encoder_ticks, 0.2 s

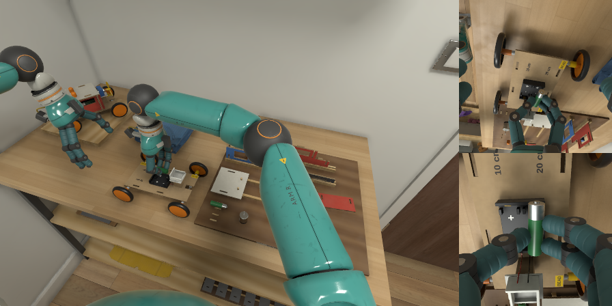R joints 128 21 -80 64 -80 89 -95, 533 110 80, 1 1 -100, 97 -24 0, 8, tips 0 -13 144, 12 14 146, -12 12 146. L joints 134 86 -97 90 -53 82 25, 535 271 164, -3 -34 -94, 100 -8 0, 120, tips 0 69 145, 12 -68 147, -12 -67 147. Torso joints 356. Base. Camera 63 -92 621, 71 0 -71, 3 -100 3
3508,2285,1140,2775,1136,3064,964,8,0,-13,144,12,14,146,-12,12,146,3577,3023,946,3071,1450,2984,2335,120,0,69,145,12,-68,147,-12,-67,147,356,0,0,2048

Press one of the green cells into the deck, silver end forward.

3479,2343,1153,2870,1121,3014,952,0,0,-5,141,12,8,144,-12,4,142,3577,3023,946,3071,1451,2984,2334,120,0,69,145,12,-68,147,-12,-68,147,356,0,0,2048
